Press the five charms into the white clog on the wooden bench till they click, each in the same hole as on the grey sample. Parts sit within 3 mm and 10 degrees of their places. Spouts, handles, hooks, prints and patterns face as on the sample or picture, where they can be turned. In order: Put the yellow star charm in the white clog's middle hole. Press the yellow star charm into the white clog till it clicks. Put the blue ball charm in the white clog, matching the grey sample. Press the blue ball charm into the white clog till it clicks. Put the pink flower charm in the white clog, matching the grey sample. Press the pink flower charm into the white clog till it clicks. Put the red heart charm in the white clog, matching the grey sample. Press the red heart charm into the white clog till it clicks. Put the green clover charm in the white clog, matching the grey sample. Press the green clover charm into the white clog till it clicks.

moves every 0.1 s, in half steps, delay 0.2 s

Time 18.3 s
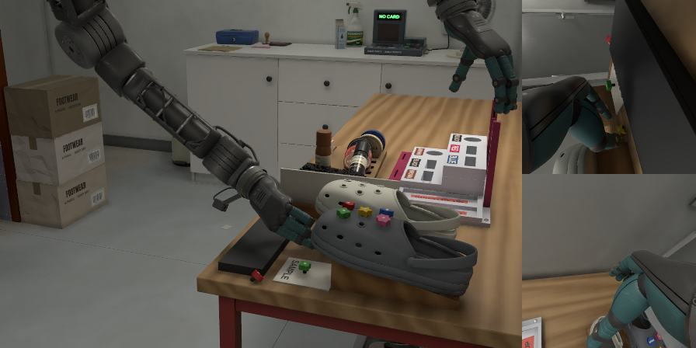C518 R598547503505599514551510414096t515488623i521606624m504606625r487607622e599432460 L527610496584554498499506600016t515475625i515432625m506456575r490460566e423525542

hold
L500500500
hold
hold
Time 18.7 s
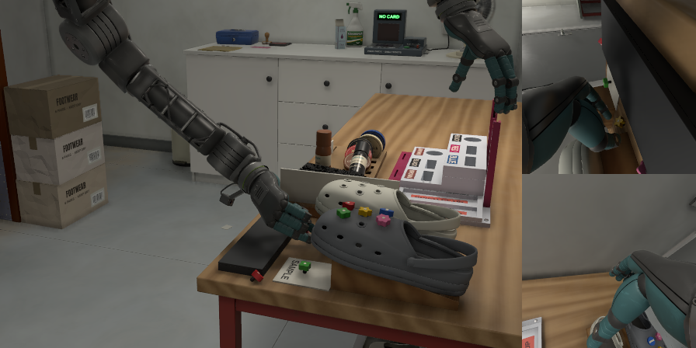C518 R598547503505599514551510414096t515488623i521606624m504606625r487607622e599432460 L527610500586550492509502600016t515475625i515432625m506456575r490460566e425524543

L502502493499492508500
L505504486499484518500
L508504484499480526500
L510504487499478526500
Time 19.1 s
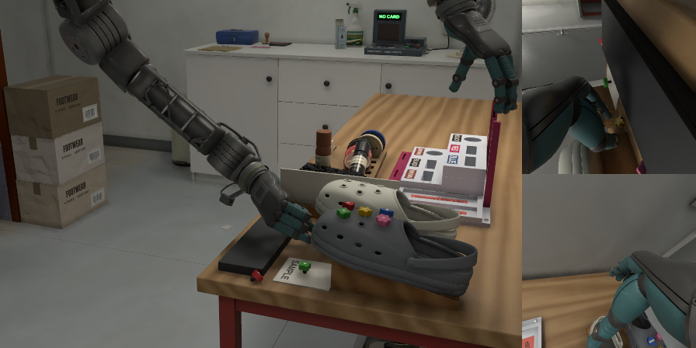C518 R598547503505599514551510414096t515488623i521606624m504606625r487607622e599432460 L527610500585552493507502600016t515475625i515432625m506456575r490460566e425524544

L510508487500478523500
L509512486500482517500
L508516491500490510500
L508516497
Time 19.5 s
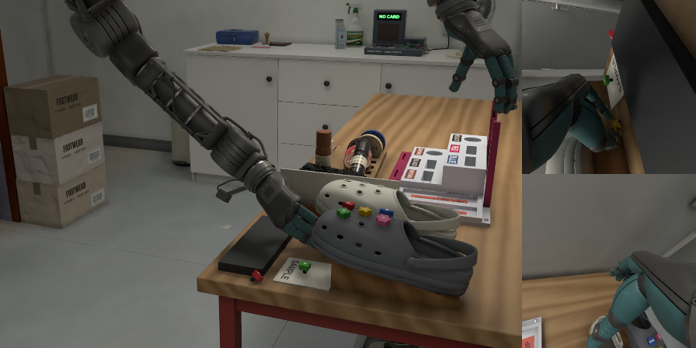C518 R598547503505599514551510414096t515488623i521606624m504606625r487607622e599432460 L529611497575566505491503600016t515475625i515432625m506456575r490460566e430521547

hold
L502504499
hold
hold
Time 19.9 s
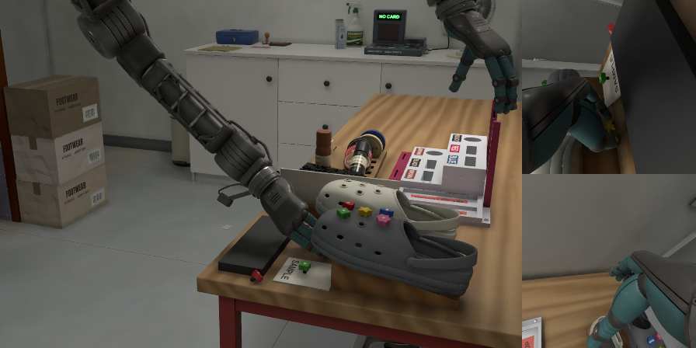C518 R598547503505599514551510414096t515488623i521606624m504606625r487607622e599432460 L530614496572569508487502599016t515475625i515432625m506456575r490460566e433522545

L500500500
Lt500494500i500504500
hold
Lt500494500i500504500
Lt500495500i500504500
Lt500495500i500504500
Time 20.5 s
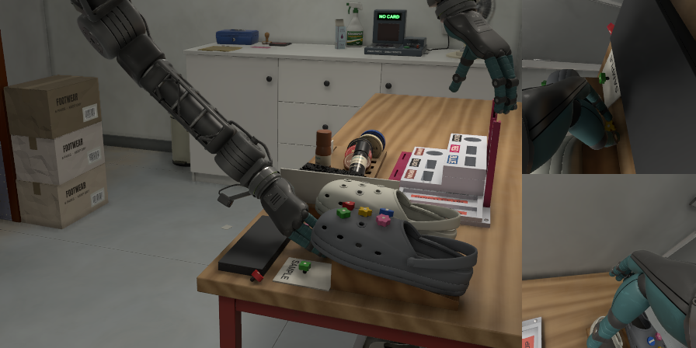C518 R598547503505599514551510414096t515488623i521606624m504606625r487607622e599432460 L530614496572569508487502599009t515470625i515435625m506457575r490460566e433522545

Lt500495500i500504500
Lt500499500i500501500
Lt501496498i501504498m500500498r500500498
Lm500500497r500500497
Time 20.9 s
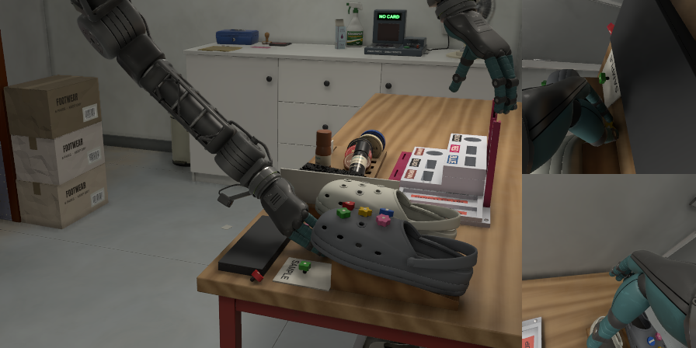C518 R598547503505599514551510414096t515488623i521606624m504606625r487607622e599432460 L530614496572569508487502599004t515466625i515438626m506457575r490460566e433522545

Lt501494498i501506499m500500497r500500497
Lt500494499m500500497r500500497
Lm500500497
Lm500500497r500499498
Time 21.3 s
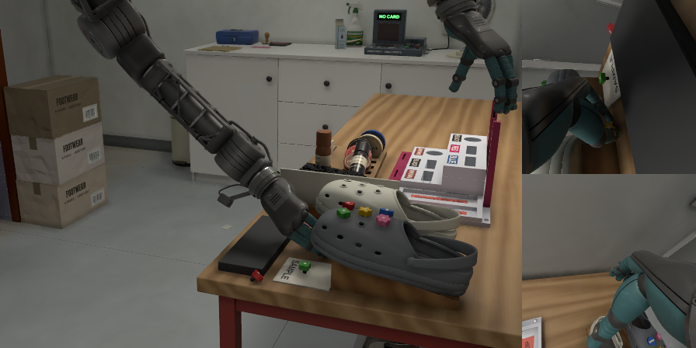C518 R598547503505599514551510414096t515488623i521606624m504606625r487607622e599432460 L530614496572569508487502599004t515466624i516438625m506456572r490460563e433522545

L500498500
L494486499
L489472498498496501500
L482458499489488506500
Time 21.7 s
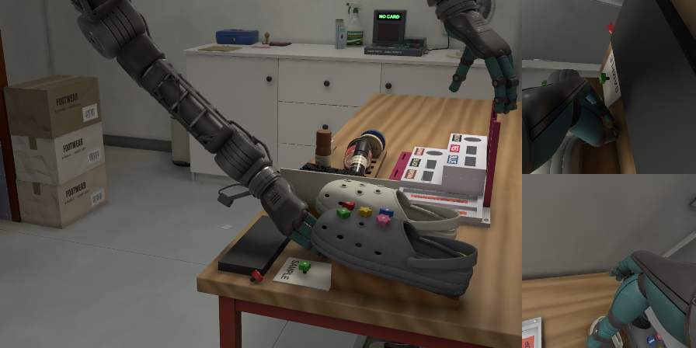C518 R598547503505599514551510414096t515488623i521606624m504606625r487607622e599432460 L530614496572569508487502599004t515466625i516439626m506456568r490459561e433522545

L480450500479480508500
L482452499473476510500
L486460498473474510500
L489464498473472510500
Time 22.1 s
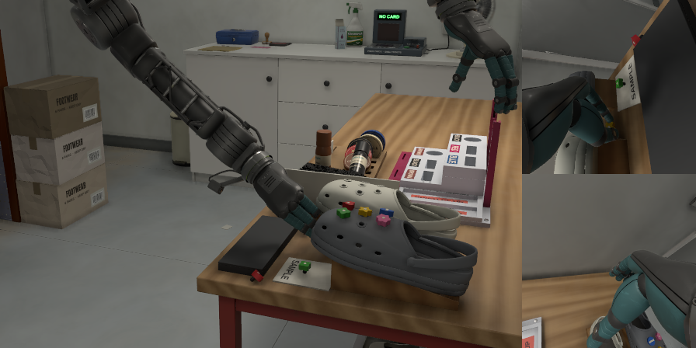C518 R598547503505599514551510414096t515488623i521606624m504606625r487607622e599432460 L526606496568572508477511597003t515466625i516439626m506456568r490459561e429518550

L489466498471470512500
L487466500472470513500
L489466498474470512500
L489466498477468512500
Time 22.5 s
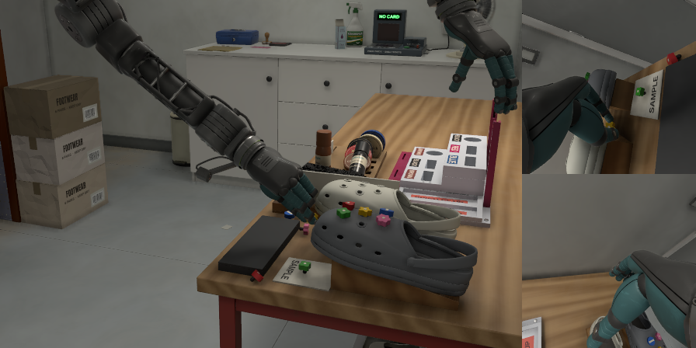C518 R598547503505599514551510414096t515488623i521606624m504606625r487607622e599432460 L524598495561579506457526586003t515466625i516439626m506456568r490459561e421517551

L489468498477468512500
L492466499477468512500
L493466500478466511500
L496464501480466513500
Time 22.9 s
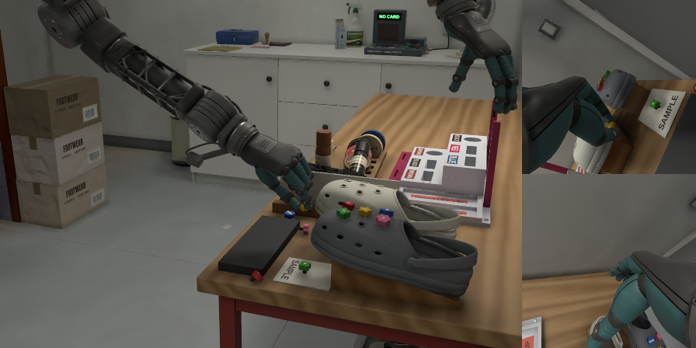C518 R598547503505599514551510414096t515488623i521606624m504606625r487607622e599432460 L521592495552585504437535569003t515466625i516439626m506456568r490459561e413517550

L501466502480466513500e476508485
L511466504481466512500
L516468505482466513500
L522472506482464513500t501494499
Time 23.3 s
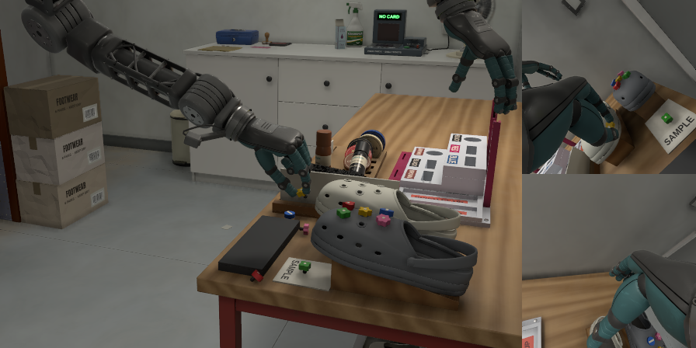C518 R598547503505599514551510414096t515488623i521606624m504606625r487607622e599432460 L520585496543590503420537547003t515466625i516439626m506456568r490459561e406519547

L529476508482464513500
L533484508485464514500
L536488508486464515500
L536492508488464514500
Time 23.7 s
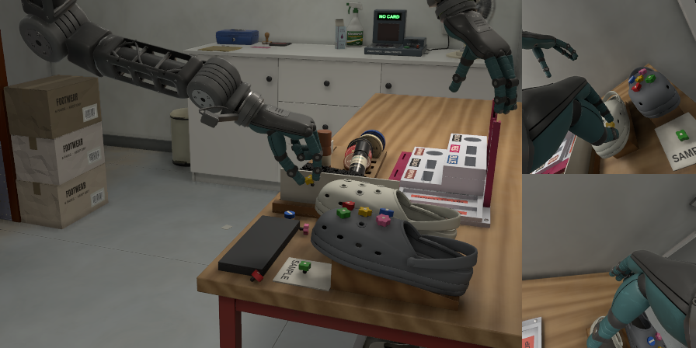C518 R598547503505599514551510414096t515488623i521606624m504606625r487607622e599432460 L525580497534594501408533520003t515466625i516439626m506456568r490459561e406523543

L537494510488464514500e538528471
L536496511488462514500e543526471
L537496510489462516500
L536496508492462516500
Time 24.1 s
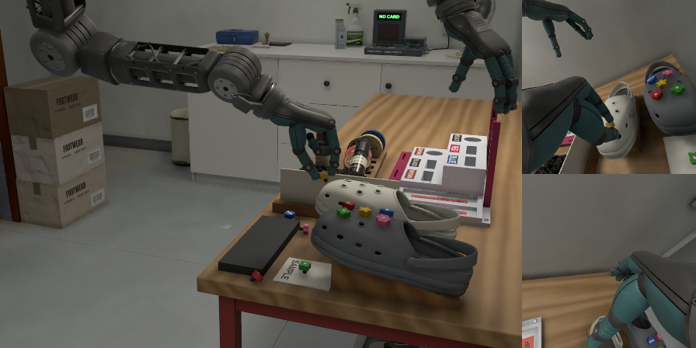C518 R598547503505599514551510414096t515488623i521606624m504606625r487607622e599432460 L533578499523597499403522490003t515466625i516439626m506456568r490459561e415530535

L536496508492462516500
L537496510492462516500
L540498510494464515500
L547500513496466515500
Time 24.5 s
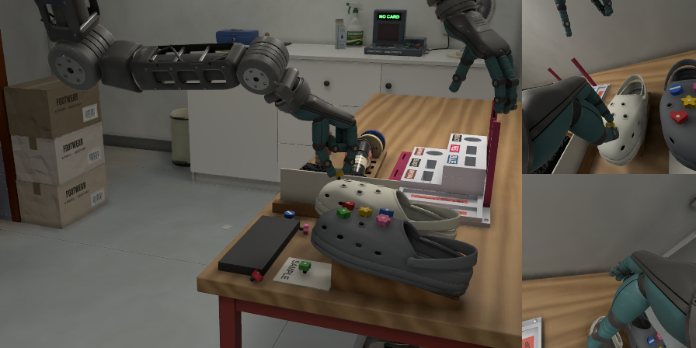C518 R598547503505599514551510414096t515488623i521606624m504606625r487607622e599432460 L539578501512599497408510463003t515466625i516439626m506456568r490459561e426535527

L552504513497468512500
L544510512499480508500
L526516508500492503500
L509514506501498502500
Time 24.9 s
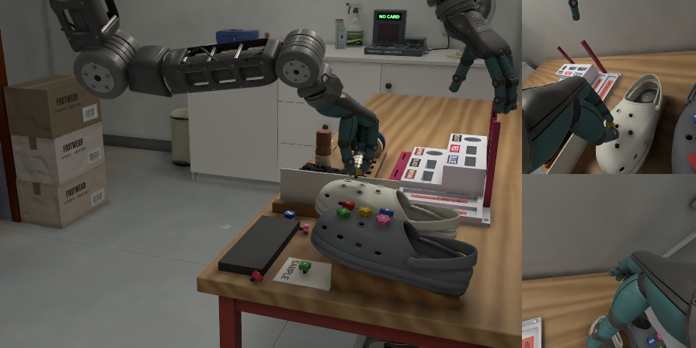C518 R598547503505599514551510414096t515488623i521606624m504606625r487607622e599432460 L548578503505600495417501445003t515466625i516439626m506456568r490459561e436536521

hold
L502500499500500500500
L500500500
hold
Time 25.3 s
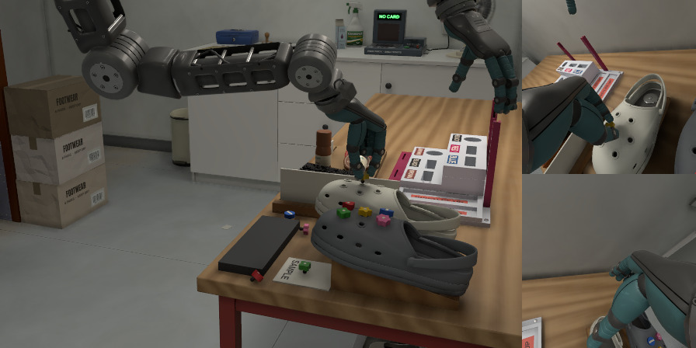C518 R598547503505599514551510414096t515488623i521606624m504606625r487607622e599432460 L550580504503600495417500444003t515466625i516439626m506456568r490459561e440536519

L501500502496496505500
L504500499491490512500
L506500498490488513500e525496494
L503504498t502494498
L498506501
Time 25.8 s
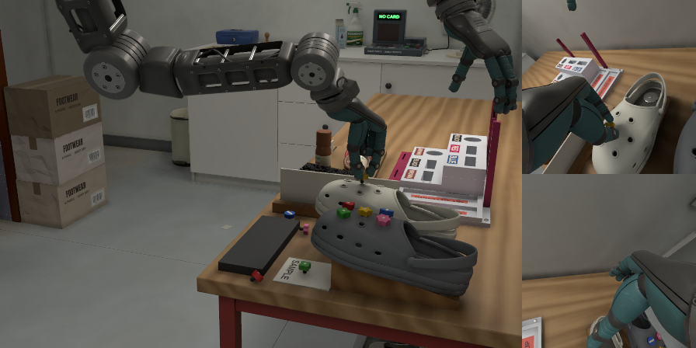C518 R598547503505599514551510414096t515488623i521606624m504606625r487607622e599432460 L550581504500600493419496441003t515466625i516439626m506456568r490459561e442536518

L497508500
L499508498
L500508500
L500506500
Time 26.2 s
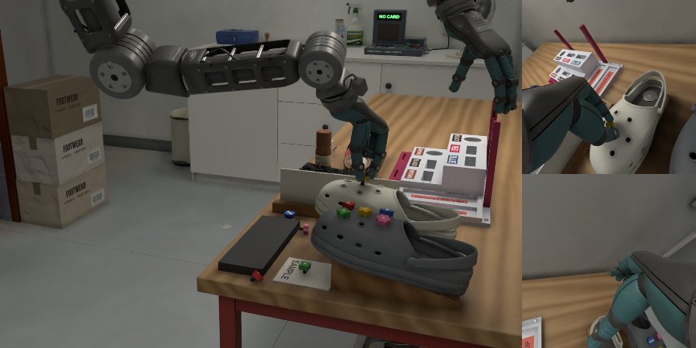C518 R598547503505599514551510414096t515488623i521606624m504606625r487607622e599432460 L550582503497599490421491439003t516466625i516439626m506456568r490459561e444536518

hold
hold
hold
Lt499495499
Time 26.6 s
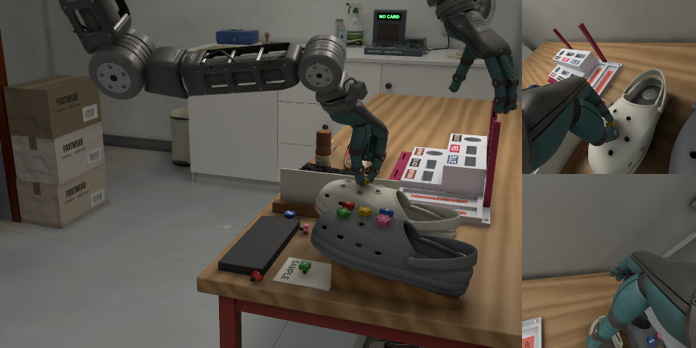C518 R598547503505599514551510414096t515488623i521606624m504606625r487607622e599432460 L550583503497599490421491439003t516466625i516439626m506456568r490459561e444536518

Lt499496499i500504499
Lt500499500i500501500
Lt501501500i500499500
Lt501503500i500497500
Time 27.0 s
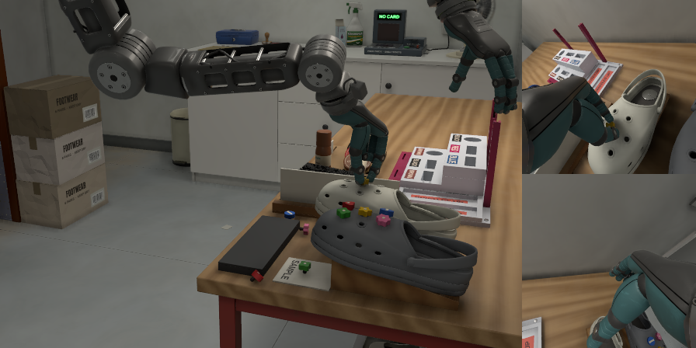C518 R598547503505599514551510414096t515488623i521606624m504606625r487607622e599432460 L550583503497599490421492439004t516466625i516439626m506456568r490459561e444536518

Lt501505500i500495500
Lt500510499i500490499m500500502r500501502
Lt499508500i499493500m500501503r500501504
Lm500500505
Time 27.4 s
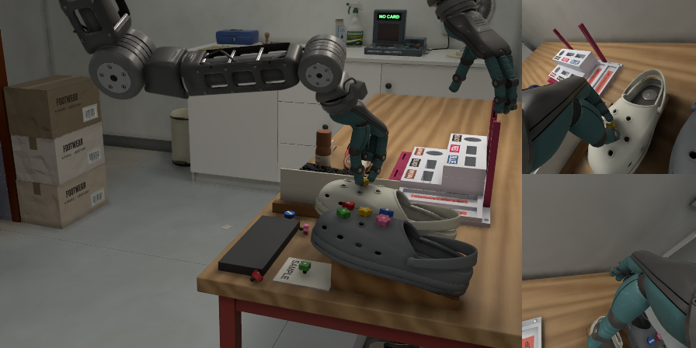C518 R598547503505599514551510414096t515488623i521606624m504606625r487607622e599432460 L550583503497599490421492439008t516469625i516436626m506456568r490459561e444536518

Lt499502500m500500502r500500503
Li500501500m500500502
Lm500500502
hold
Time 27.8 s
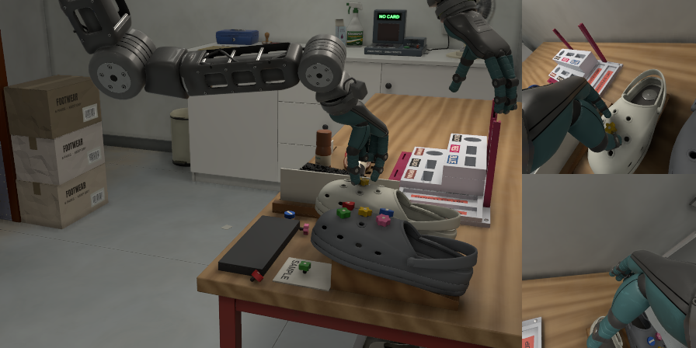C518 R598547503505599514551510414096t515488623i521606624m504606625r487607622e599432460 L550583503497599490421492439019t516477625i515428626m506457572r490460565e444536518

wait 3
L500494500
L500486500
L494484495503500500500
L486486491507500502500
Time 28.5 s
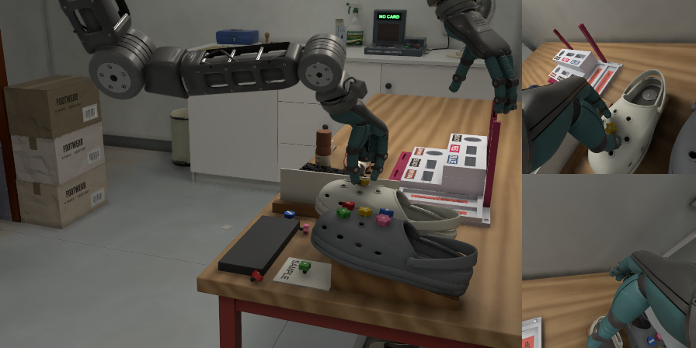C518 R598547503505599514551510414096t515488623i521606624m504606625r487607622e599432460 L550582503497599490421492439019t515477625i515429626m507457574r490460566e444536518

L475492484512500503500
L472496483514500502500
L479502488510500503500
L488510494506500501500
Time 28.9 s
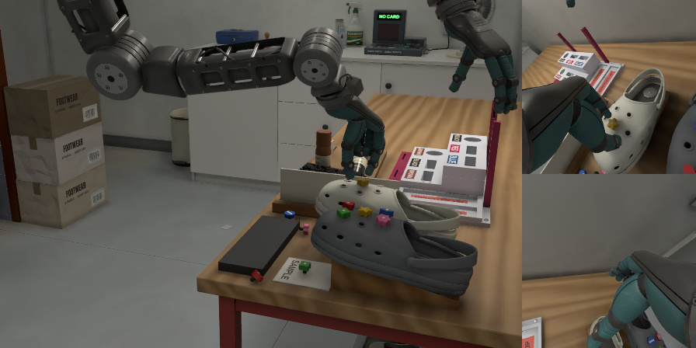C518 R598547503505599514551510414096t515488623i521606624m504606625r487607622e599432460 L547580501496600496421494438019t515477625i515429626m507457574r490460566e443536518

L496518498
L496526498
L496532498
L493540498i500499500
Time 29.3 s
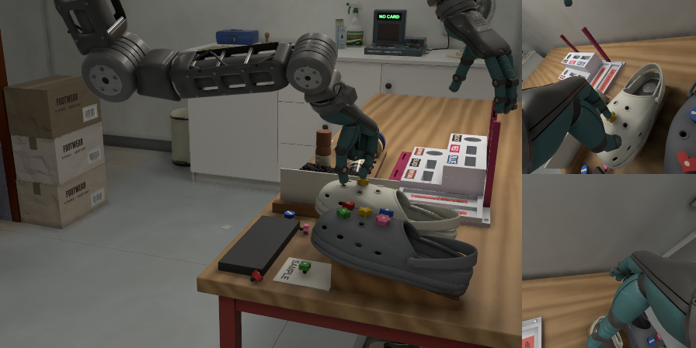C518 R598547503505599514551510414096t515488623i521606624m504606625r487607622e599432460 L545581500496600500421497438019t515477625i515430625m507457574r490460566e441537517

L489540496i500497501
L488536494i500495502
L487514492i500493503e504498505
L488492494i500492503
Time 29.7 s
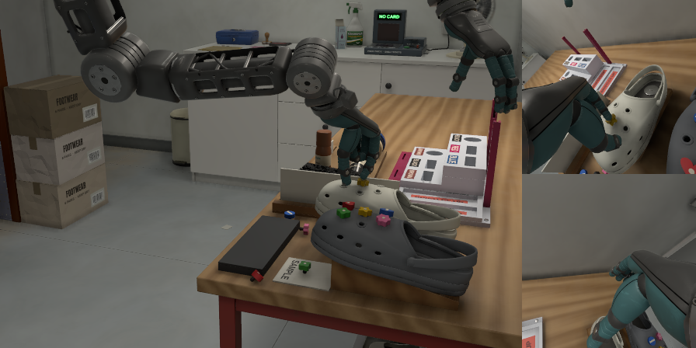C518 R599547504505599514551510414096t515488623i521606624m504606625r487607622e599432460 L546582501499600501421500438017t515477625i515434623m507457574r490460566e440537516

L492478496i500493502
L500470500i500496501
L504476499i500501500
Li500503499
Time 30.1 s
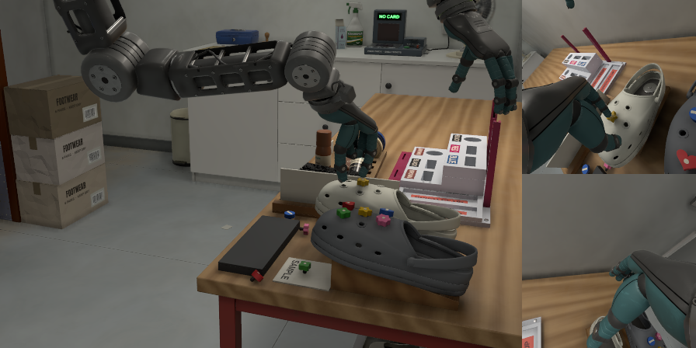C518 R598547503505599514551510414096t515488623i521606624m504606625r487607622e599432460 L544579500496600500421497438021t515477625i515426626m507457574r490460566e441537517

hold
Li500502499
hold
L495500506t500497499i500504499
L488498514t500495499i500505499m500500497r500500498
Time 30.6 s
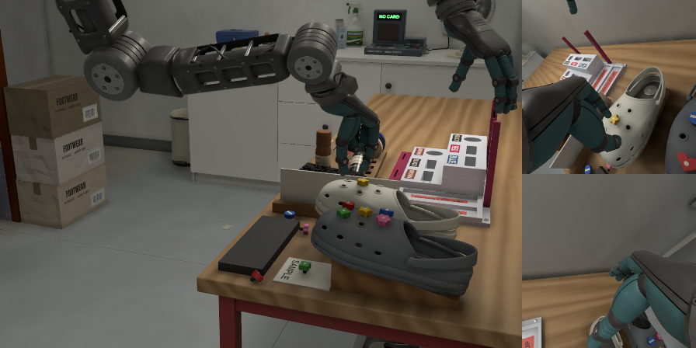C518 R598547503505599514551510414096t515488623i521606624m504606625r487607622e599432460 L545577500496600499421496438019t515477625i515429625m507457574r490460566e442536517

L476502525502492499500t500498500i500501500m500499500r500500499
L466510535504478495500t500497500i500502500m500500498r500500498
L459516538507466492500t500499500i500501500m500500501r500500501
L462518536507462490500t500502500i500499500m500500501
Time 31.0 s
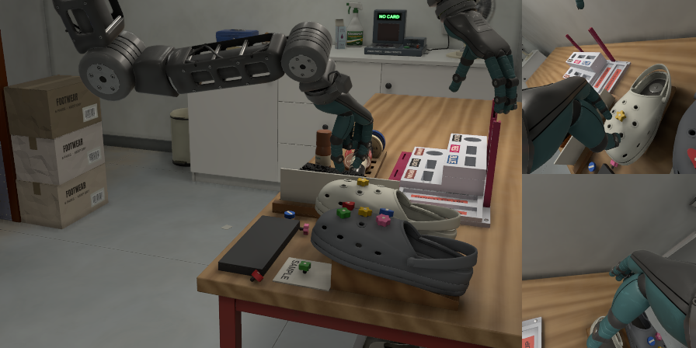C518 R598547503505599514551510414096t515488623i521606624m504606625r487607622e599432460 L541578505497600500426498433015t515474624i515432625m507457573r490460565e437537519

L468516531507460490500e473508488
L470516530504460489500r500500501
L468516531504460489500
L468518531504460489500
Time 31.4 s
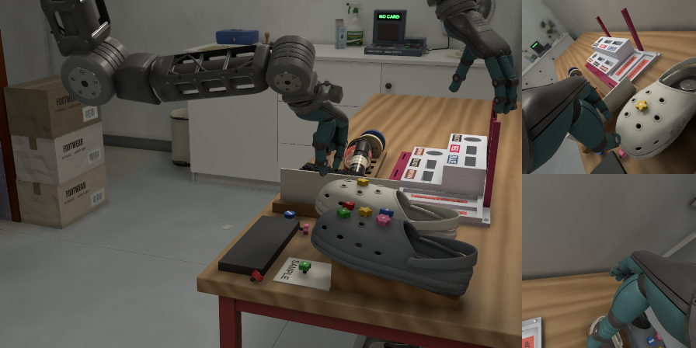C518 R598547503505599514551510414096t515488623i521606624m504606625r487607622e599432460 L535580511503600504444505418016t515475624i515431625m507457574r490460566e432539516

L470516530504460489500
L470516530503460488500
L468516531503460488500
L468518531502460486500e484506485
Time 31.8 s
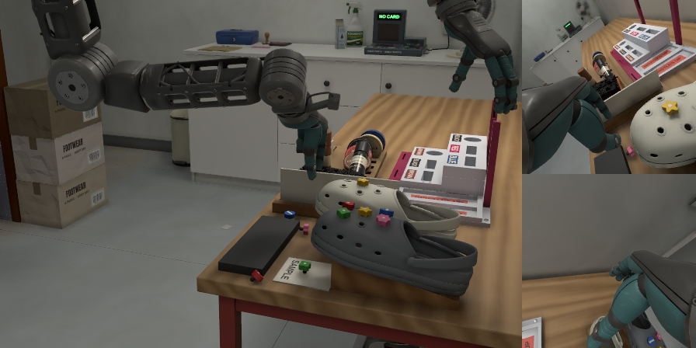C518 R598547503505599514551510414096t515488623i521606624m504606625r487607622e599432460 L529584517509599508469511405017t515476624i515431625m507457574r490460566e428540512

L471518532502462486500e486504488
L471520532502462486500e488504484
L472524529499462486500e492504479
L475530526499460486500e493504478
